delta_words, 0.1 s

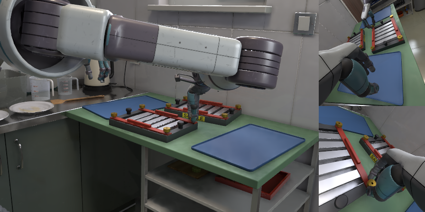R 151 420 1347, 0 100 1, 2 -1 100, 17, tips 21 38 153, 30 77 154, 6 75 154. L -304 313 1631, 0 100 0, -94 0 35, 35, tips 21 -30 154, 30 -85 154, 5 -86 154. Base. Camera 477, 1 27 96, 100 -2 0

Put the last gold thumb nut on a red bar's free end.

R left 2 down 2 cw 20 close 15t503516495i499487496m500496499 L right 0 close 1i500501500m500501500 B500500500
